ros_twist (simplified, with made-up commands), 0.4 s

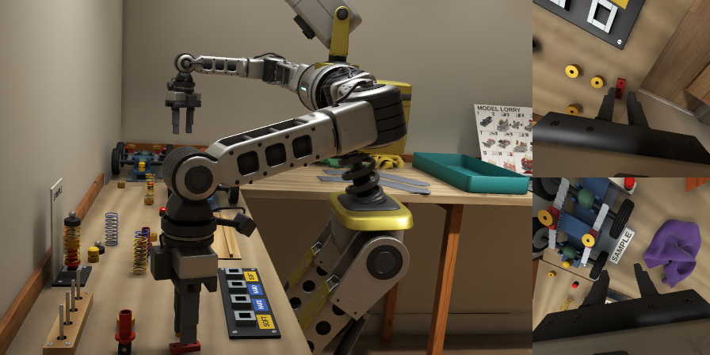R 430 -459 151, 0 0 -100, -68 -73 0, 44. L 330 636 33, 0 -1 -100, -31 95 0, 21. Base. Camera 291 1311 384, -8 -98 -21, -100 6 7

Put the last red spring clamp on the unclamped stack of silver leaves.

right_twist: {linear: {x: 0.000, y: 0.000, z: 0.000}, angular: {x: 0.00, y: 0.00, z: 0.00}}
right_gripper: {position: 0.044}
left_twist: {linear: {x: 0.012, y: -0.008, z: -0.018}, angular: {x: 0.02, y: -0.01, z: 0.02}}
left_gripper: {position: 0.021}
cmd_vel: {linear: {x: 0.000, y: 0.000}, angular: {z: 0.000}}
